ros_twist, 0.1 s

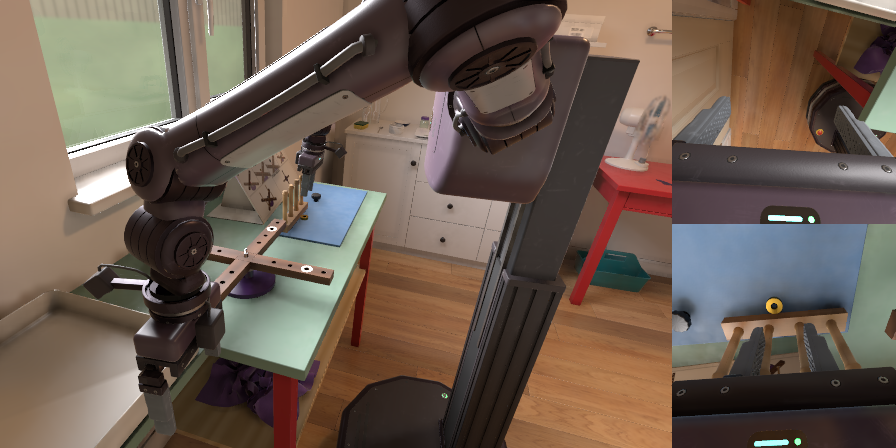R 451 -310 117, 11 -1 -99, 9 100 0, 41. L 423 463 156, 0 0 -100, 0 -100 0, 110. Base. Camera 212 782 568, 11 -89 -45, -98 -16 7

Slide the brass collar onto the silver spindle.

right_twist: {linear: {x: 0.018, y: -0.043, z: -0.112}, angular: {x: 0.00, y: -0.04, z: 0.01}}
right_gripper: {position: 0.041}
left_twist: {linear: {x: 0.000, y: 0.000, z: 0.000}, angular: {x: 0.00, y: 0.00, z: 0.00}}
left_gripper: {position: 0.110}
cmd_vel: {linear: {x: 0.000, y: 0.000}, angular: {z: 0.00}}
